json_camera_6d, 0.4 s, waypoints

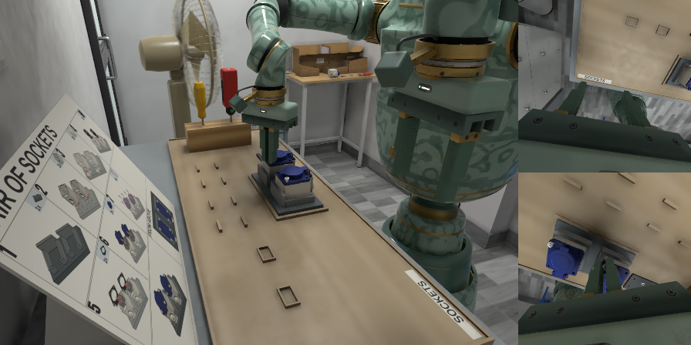R 22 -37 744, 1 90 44, -83 -24 51, 7. L 194 4 401, 2 89 46, -31 -43 85, 62. Base. Camera 1236, -2 -90 -44
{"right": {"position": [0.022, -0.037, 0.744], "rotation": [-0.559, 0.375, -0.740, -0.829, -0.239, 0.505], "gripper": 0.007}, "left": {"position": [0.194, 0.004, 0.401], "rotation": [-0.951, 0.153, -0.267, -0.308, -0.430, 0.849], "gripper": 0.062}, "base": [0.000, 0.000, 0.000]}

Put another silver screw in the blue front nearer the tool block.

{"right": {"position": [0.024, -0.035, 0.743], "rotation": [-0.558, 0.377, -0.739, -0.830, -0.240, 0.504], "gripper": 0.000}, "left": {"position": [0.194, 0.004, 0.400], "rotation": [-0.951, 0.153, -0.268, -0.308, -0.430, 0.849], "gripper": 0.062}, "base": [0.000, 0.000, 0.000]}
